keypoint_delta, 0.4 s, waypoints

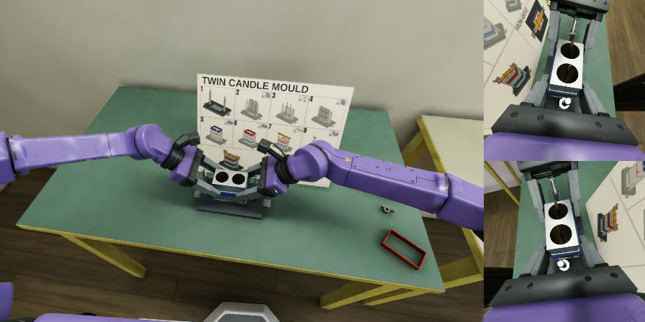R 7 551 328, -73 67 11, 15 0 99, 58. L -68 551 339, 75 65 -11, -15 0 -99, 58. Base. Camera 1493, 0 80 60, 100 0 0

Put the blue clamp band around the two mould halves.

R500527501501499509498499489 L500527500501500510498499491 B500500500
